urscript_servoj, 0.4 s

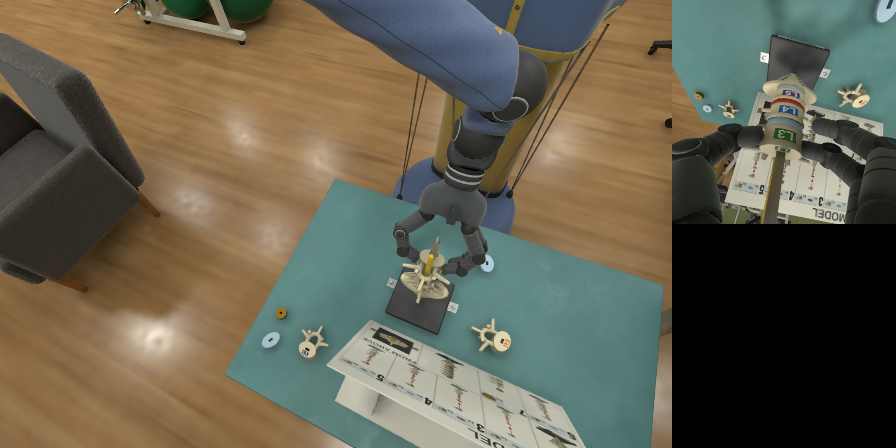R joints 104 -1 -120 119 -68 -31 99, 639 144 199, 51 7 -86, -30 95 -11, 48, tips 0 -35 160, 15 42 163, -15 29 160. Torso joints 752. Base. Camera 927 216 871, -34 -36 -87, -57 81 -11
servoj([1.8091, -0.0180, -2.0933, 2.0705, -1.1869, -0.5398, 1.7307])
rq_move(174)
set_thumb([0.000, -0.035, 0.160])
set_index([0.015, 0.042, 0.163])
set_middle([-0.015, 0.029, 0.160])
set_torso([0.752])
set_base([0.000, 0.000, 0.0000])

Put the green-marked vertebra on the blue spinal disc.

servoj([1.8137, -0.0211, -2.0888, 2.0826, -1.1962, -0.5388, 1.7472])
rq_move(158)
set_thumb([0.000, -0.041, 0.164])
set_index([0.015, 0.043, 0.170])
set_middle([-0.015, 0.039, 0.166])
set_base([0.000, 0.000, -0.0002])
